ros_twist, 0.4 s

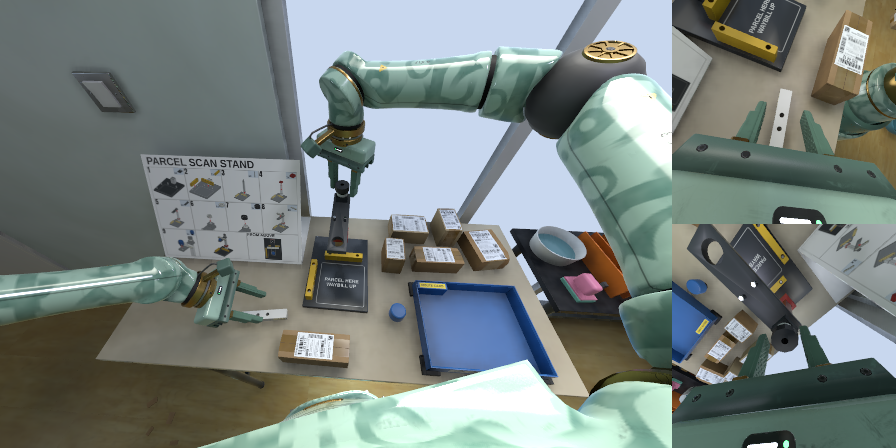R 527 -115 252, -1 0 -100, 72 69 0, 43. L 362 125 67, -8 -64 -76, -99 13 0, 49. Base. Head -12 49. Camera 134 -15 593, 64 -13 -76, -20 -98 0

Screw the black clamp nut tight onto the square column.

right_twist: {linear: {x: 0.001, y: 0.001, z: 0.000}, angular: {x: 0.00, y: 0.00, z: 0.79}}
right_gripper: {position: 0.003}
left_twist: {linear: {x: 0.000, y: 0.000, z: 0.000}, angular: {x: 0.00, y: 0.00, z: 0.00}}
left_gripper: {position: 0.049}
cmd_vel: {linear: {x: 0.000, y: 0.000}, angular: {z: 0.000}}
head: {pan: 0.00, tilt: 0.00}
